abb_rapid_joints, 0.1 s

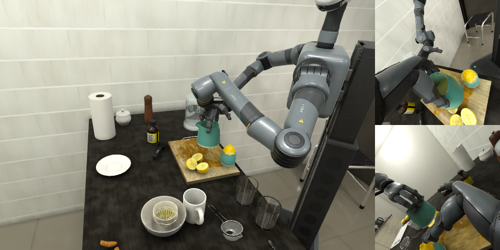R joints 59 47 -89 98 -126 -20 -82, 424 127 187, -34 93 -14, 94 35 -1, 96, tips 17 -19 119, 30 112 120, 6 113 121, -19 113 117. L joints -4 63 8 131 99 -86 -45, 396 262 217, -4 0 -100, -12 99 0, 76, tips 16 1 124, 27 -88 125, 6 -93 125, -16 -87 121. Torso joints 681. Camera 107 1121 702, 37 -79 -48, -89 -45 5
T_ROB_R: MoveAbsJ [58.6,47.2,-89.1,97.7,-126.5,-20.4,-82.4], vmax, fine, tool0;
T_ROB_R: g_MoveTo 96.0;
T_ROB_R: Set_thumb [16.7,-19.4,118.6];
T_ROB_R: Set_index [29.8,112.2,119.6];
T_ROB_R: Set_middle [5.6,113.1,121.0];
T_ROB_R: Set_ring [-18.6,113.2,117.0];
T_ROB_L: MoveAbsJ [-4.5,63.0,7.9,130.9,99.4,-85.5,-44.9], vmax, fine, tool0;
T_ROB_L: g_MoveTo 75.5;
T_ROB_L: Set_thumb [16.4,1.4,124.4];
T_ROB_L: Set_index [27.3,-88.0,125.0];
T_ROB_L: Set_middle [5.6,-93.2,124.6];
T_ROB_L: Set_ring [-16.1,-86.5,121.1];
Set_torso [680.8];

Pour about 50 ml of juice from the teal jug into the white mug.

T_ROB_R: Set_thumb [16.8,-19.4,118.6];
T_ROB_R: Set_index [30.0,113.1,119.8];
T_ROB_R: Set_middle [5.6,113.1,120.9];
T_ROB_R: Set_ring [-18.2,113.0,117.1];
T_ROB_L: MoveAbsJ [-9.3,62.5,12.3,131.8,96.8,-82.5,-39.1], vmax, fine, tool0;
T_ROB_L: g_MoveTo 61.0;
T_ROB_L: Set_thumb [18.6,-30.2,123.8];
T_ROB_L: Set_index [26.4,-69.0,123.9];
T_ROB_L: Set_middle [5.6,-82.1,124.4];
T_ROB_L: Set_ring [-16.3,-83.1,120.9];
